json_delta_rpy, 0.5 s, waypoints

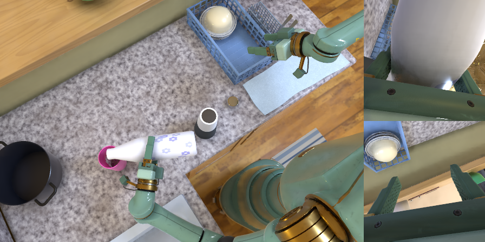R 501 -43 326, 70 29 -65, -18 95 24, 79. L 439 399 199, 75 -66 3, 5 10 99, 79. Camera 224 428 1110, 24 -15 -96, -54 -84 0

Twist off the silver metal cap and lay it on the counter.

{"right": {"position": {"x": -0.4, "y": -0.4, "z": 0.1}}, "left": {"position": {"x": 0.3, "y": 1.1, "z": 5.7}, "rotation": {"roll": -1.5, "pitch": 0.7, "yaw": 0.0}, "grip": 0.62}}
